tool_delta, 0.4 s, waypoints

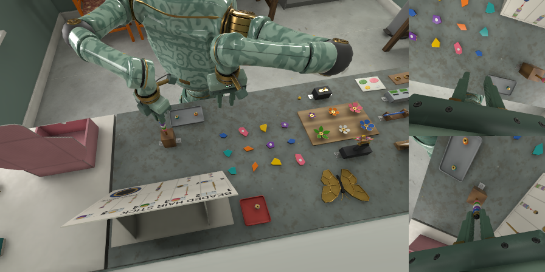R -186 577 393, 0 100 0, 80 0 -60, 12. L 43 548 432, 0 100 0, -98 0 -19, 30. Base. Camera 756, -5 87 48, 100 5 0

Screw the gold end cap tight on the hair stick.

R500500500500500492488 L500500500500500500500 B500500500
